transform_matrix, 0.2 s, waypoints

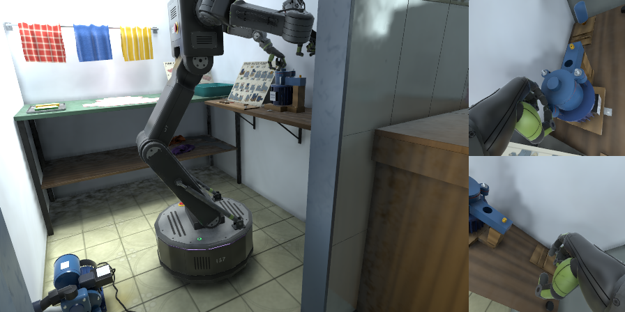R 473 -185 1036, 0 0 -100, 99 13 0, 23, tips 17 21 106, 17 73 107, 6 44 74, -10 40 66, -21 39 60. L 526 161 969, 0 1 -100, -78 63 1, 3, tips 18 -34 106, 18 -59 106, 7 -44 64, -10 -41 58, -21 -40 52. Base. Camera -329 -1296 1027, 35 88 -32, 93 -38 -3
right matrix: -0.135 0.991 0.004 0.473 0.991 0.135 -0.002 -0.185 -0.002 0.004 -1.000 1.036; gripper: 0.023; thumb: 0.017 0.021 0.106; index: 0.017 0.073 0.107; middle: 0.006 0.044 0.074; ring: -0.010 0.040 0.066; little: -0.021 0.039 0.060
left matrix: -0.629 -0.778 -0.003 0.526 -0.778 0.629 0.005 0.161 -0.002 0.006 -1.000 0.969; gripper: 0.003; thumb: 0.018 -0.034 0.106; index: 0.018 -0.059 0.106; middle: 0.007 -0.044 0.064; ring: -0.010 -0.041 0.058; little: -0.021 -0.040 0.052
base: 0.000 0.000 0.000

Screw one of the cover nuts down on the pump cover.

right matrix: -0.146 0.989 0.004 0.473 0.989 0.146 -0.002 -0.185 -0.002 0.004 -1.000 1.035; gripper: 0.024; thumb: 0.017 0.020 0.106; index: 0.017 0.074 0.108
left matrix: -0.793 -0.610 0.001 0.528 -0.610 0.793 0.000 0.162 -0.001 -0.001 -1.000 0.966; gripper: 0.000; thumb: 0.018 -0.039 0.104; index: 0.019 -0.055 0.105; middle: 0.007 -0.044 0.063; little: -0.021 -0.041 0.051
